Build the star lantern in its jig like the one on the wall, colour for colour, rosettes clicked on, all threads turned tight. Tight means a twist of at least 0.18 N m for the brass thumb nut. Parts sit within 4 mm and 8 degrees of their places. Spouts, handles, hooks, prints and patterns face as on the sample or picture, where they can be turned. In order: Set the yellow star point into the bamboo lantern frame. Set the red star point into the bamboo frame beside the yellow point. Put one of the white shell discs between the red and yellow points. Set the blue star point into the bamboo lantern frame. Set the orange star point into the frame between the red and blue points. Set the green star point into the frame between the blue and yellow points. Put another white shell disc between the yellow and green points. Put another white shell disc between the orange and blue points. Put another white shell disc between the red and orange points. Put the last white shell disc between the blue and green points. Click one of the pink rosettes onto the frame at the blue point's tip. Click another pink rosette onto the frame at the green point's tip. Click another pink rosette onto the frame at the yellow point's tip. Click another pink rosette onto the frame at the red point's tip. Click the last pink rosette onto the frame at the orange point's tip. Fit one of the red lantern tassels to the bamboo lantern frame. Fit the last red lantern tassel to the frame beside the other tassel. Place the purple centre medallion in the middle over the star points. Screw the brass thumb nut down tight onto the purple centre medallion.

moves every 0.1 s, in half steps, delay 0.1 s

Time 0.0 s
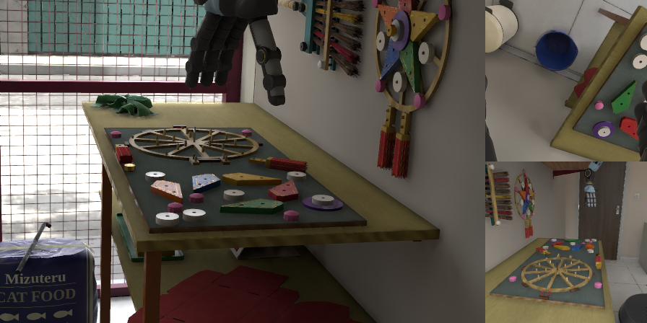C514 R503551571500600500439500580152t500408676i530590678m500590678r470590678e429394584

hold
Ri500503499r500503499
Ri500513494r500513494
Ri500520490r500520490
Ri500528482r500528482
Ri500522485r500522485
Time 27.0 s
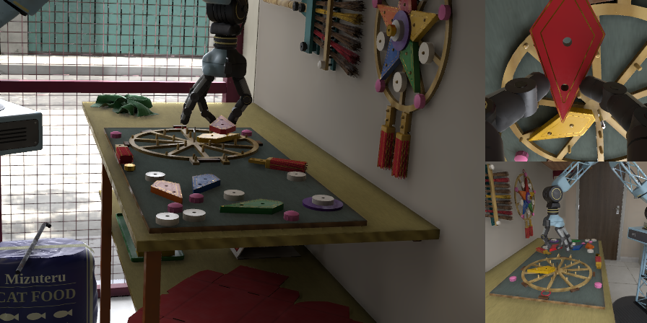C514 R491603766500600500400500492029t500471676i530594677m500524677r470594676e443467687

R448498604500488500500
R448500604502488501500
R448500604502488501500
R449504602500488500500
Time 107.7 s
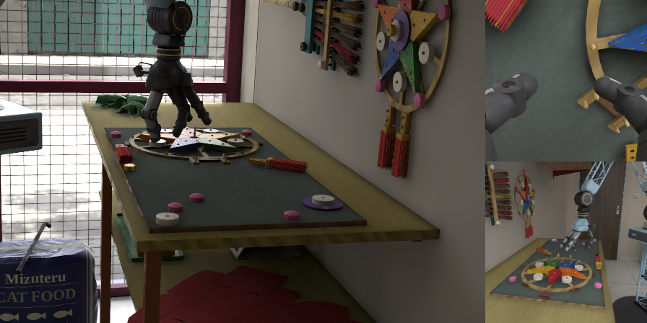C514 R462609729500600501558499582056t500459676i530624657m500539678r470625657e411446682

R509500381
R511500382498504499500
R511500382498504499500
R511500382498506499500
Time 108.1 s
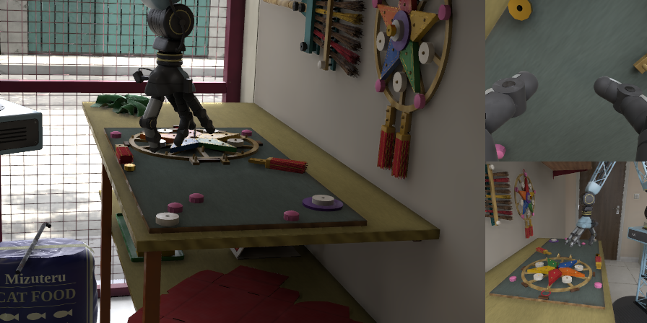C514 R464609705501600501560499580056t500459676i530624657m500539678r470625657e408444672

R511500380499506502500
R511500380499506502500
R511498380498504499500
R511498382498504499500
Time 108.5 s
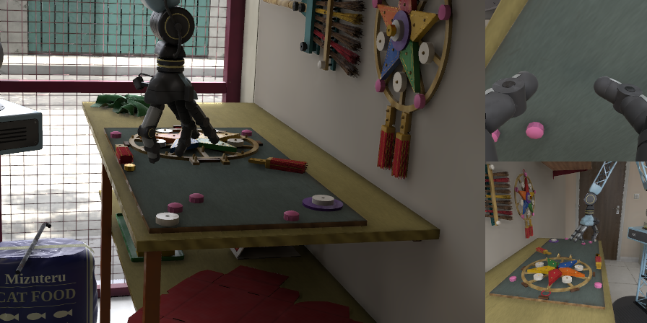C514 R467609681500600501563499577056t500459676i530624657m500539678r470625657e406442662

R511500382498504499500
R511502380497506501500
R511500380497506501500
R511500382498506499500
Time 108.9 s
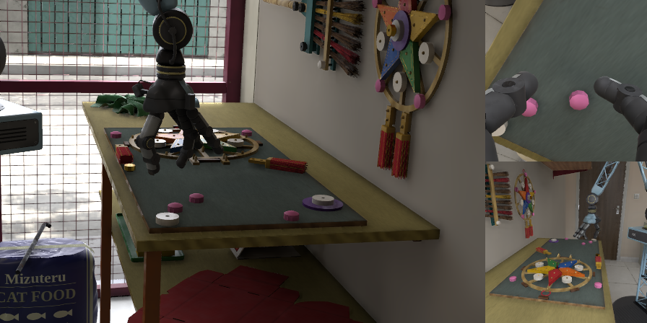C514 R469609656500600501566499575056t500459676i530624657m500539678r470625657e406443653

R511500382498504499500
R511502380498504499500e506510450
R512506382498504499500e512514446
R508516391499504502500
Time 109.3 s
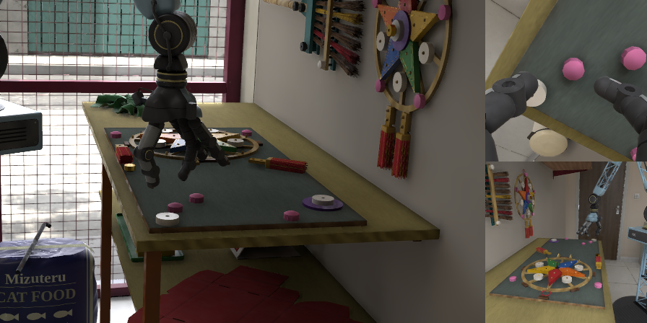C514 R471609632500600501568499573056t500459676i530624657m500539678r470625657e407444643

R506528421
R504536453498502499500
R502526481
R500510496498500499500
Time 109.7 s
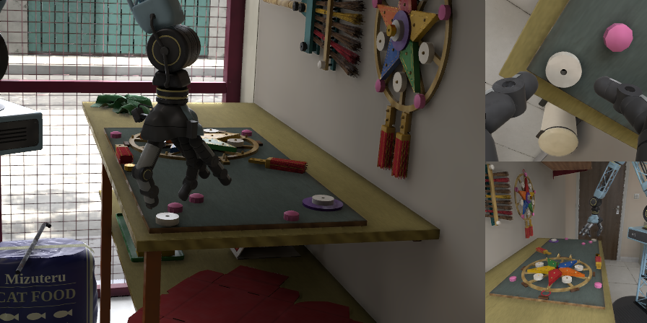C514 R472615620500600501569499572056t500459676i530624657m500539678r470625657e413448636

hold
hold
hold
R500512500
R500524500
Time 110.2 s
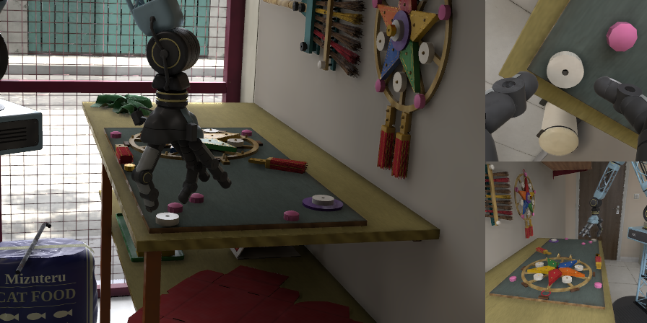C514 R472615620500600500569500572056t500459676i530624657m500539678r470625657e413448636

R500532500
R500528500
R499522502
R500518500
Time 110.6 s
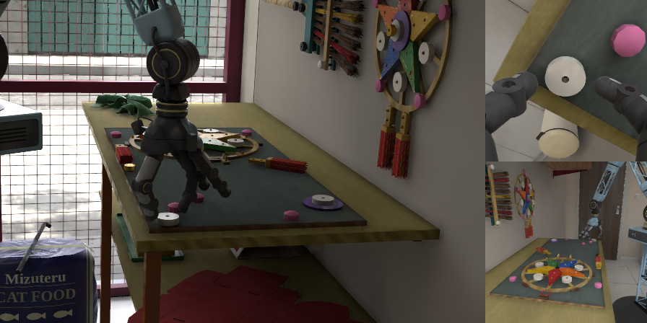C514 R472621620500600501569500572056t500459676i530624657m500539678r470625657e418451634

R502510501
hold
hold
Rt500501500m500499500
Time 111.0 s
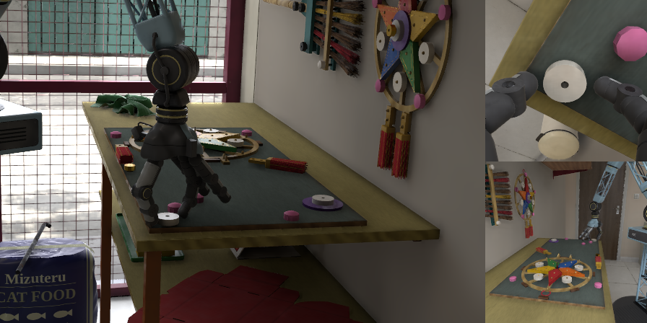C514 R472623620500600500569500572056t500459676i530624657m500539678r470625657e419452634

Rt500505500m500496500
Rt500508500m500492500
Rt500512500m500489500
Rt500505500m500498500
Rt500506499i500498502m500494499r500498501
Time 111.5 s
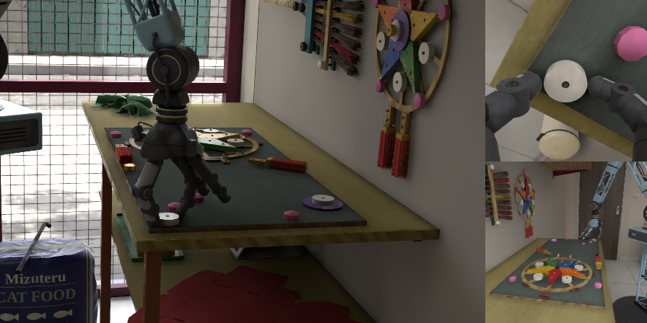C514 R472623620500600500569500572043t500465676i530624657m500531678r470625657e419452634

Rt500511497i500493506m500486496r500495505
Rt500515496m500481494r500493506
R500498500i500492506m500484495r500492506
R500480500i500492506r500492506
